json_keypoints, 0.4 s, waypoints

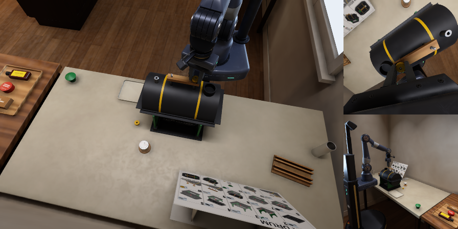R 345 -115 1063, 0 1 -100, -44 -90 0, 23. Base. Camera 798 -197 1630, -47 0 -88, -3 100 1
{"arm": {"points": [345.1, -115.9, 1182.6, 354.5, -95.9, 1062.7, 335.4, -134.5, 1062.5]}, "base": [0.0, 0.0, 0.000]}

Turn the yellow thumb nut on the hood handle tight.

{"arm": {"points": [345.2, -116.6, 1182.5, 357.0, -90.6, 1062.6, 333.0, -141.2, 1062.3]}, "base": [-0.1, 0.0, 0.000]}
